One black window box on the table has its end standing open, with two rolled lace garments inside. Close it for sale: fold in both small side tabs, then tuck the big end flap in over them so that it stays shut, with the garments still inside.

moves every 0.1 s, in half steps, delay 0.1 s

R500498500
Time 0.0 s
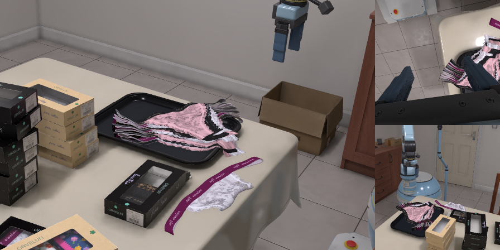C529 R570625578500600500448500414094e652491587

R490500484499500502500
R475504461496500503500
R455510433494498504500
R441514415491498505500
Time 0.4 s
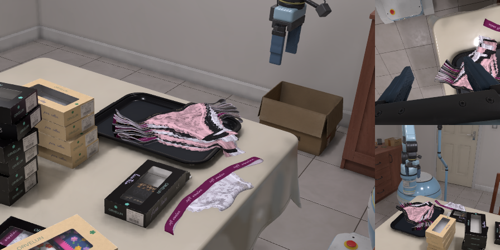C529 R566626573499600498448498414094e649492586

R434516403491498505500
R431516399490496506500
R431518399490496506500
R433518400488498505500
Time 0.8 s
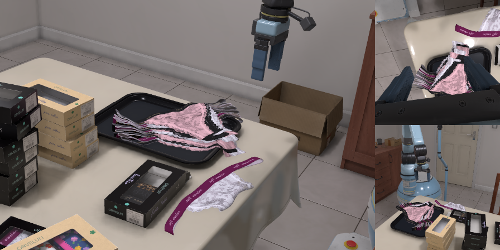C529 R552630553496600492451491414094e635495582

R431520399488498505500
R431522401490498506500
R433524400489498508500
R432524402489498508500
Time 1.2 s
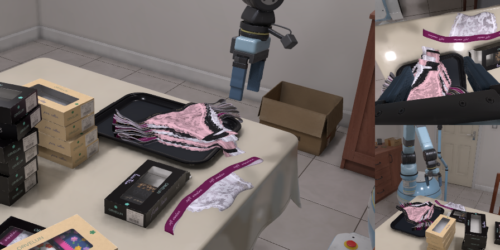C529 R538635532492599485452483414094e620501575

R431526404490496506500
R434530403490496506500
R436534404488498505500
R435536406488498505500
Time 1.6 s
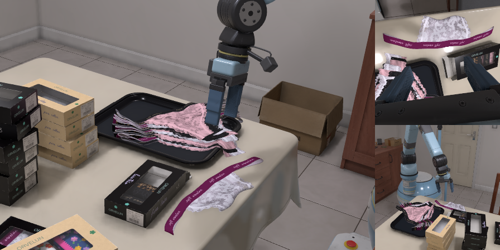C529 R524641511489597478455475414094e606510568

R438540414490498506500
R449540423492498507500
R460536440493498505500
R473528460494498504500
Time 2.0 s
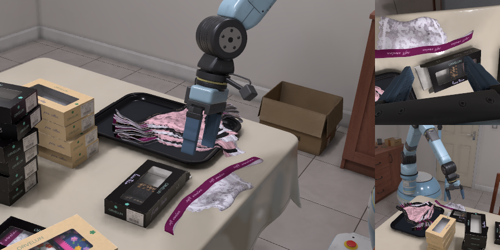C529 R512650494486595472457468415094e593521559

R484516479
R495506493
R499498497
hold
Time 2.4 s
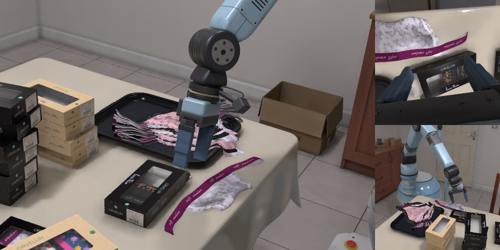C529 R510653490485594470458466416094e588526557

hold
hold
hold
R502496501
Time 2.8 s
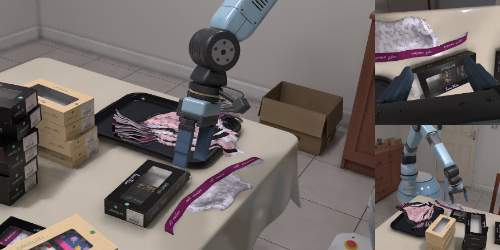C529 R510653490485594470458466416094e588526557

hold
hold
R501496498
hold
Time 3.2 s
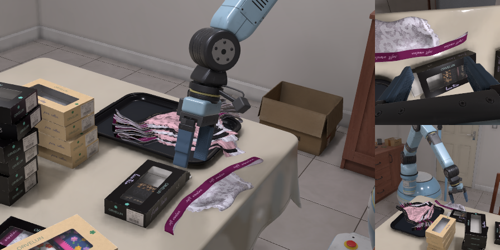C529 R510653490485594470458466416094e588526557

hold
R503528508
R505558513
R503570513
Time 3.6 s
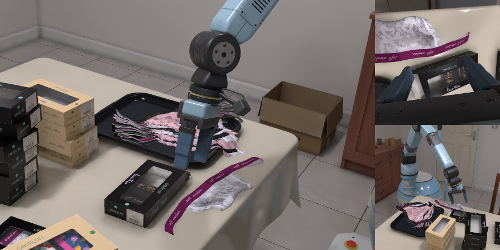C529 R510657491485594470458466416094e587527557

R499556506
R490534506499500502500
R482512509
R479500510
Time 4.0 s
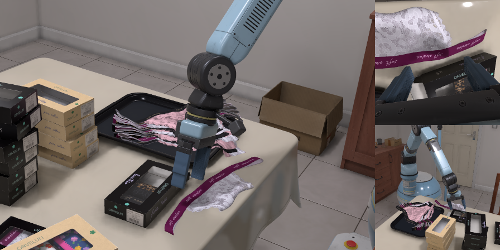C529 R509667493484594469458465416094e581533557

R481498506
R485496499
R487494496
R487492505
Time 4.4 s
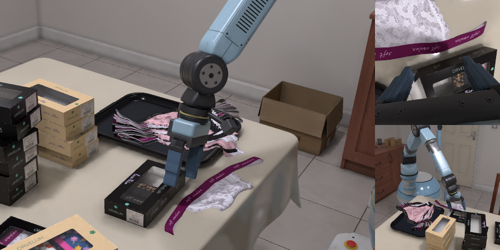C529 R505667494484594469458465416094e580535558

R482486518
R463478531
R441474538
R422480544
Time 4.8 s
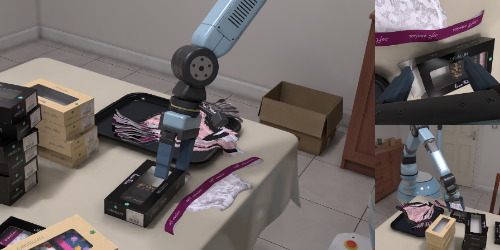C529 R499664498484594469458465416094e578535560

R416488543
R421494539
R434496530500500500500
R455502518
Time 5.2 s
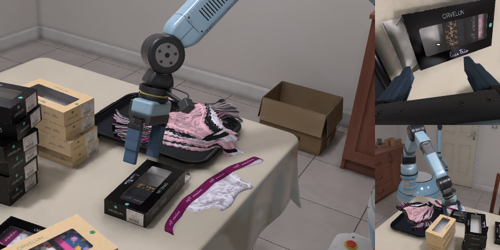C529 R482662506485594469458466416094e572541565

R475510510
R492518503
R503522499
R514516494
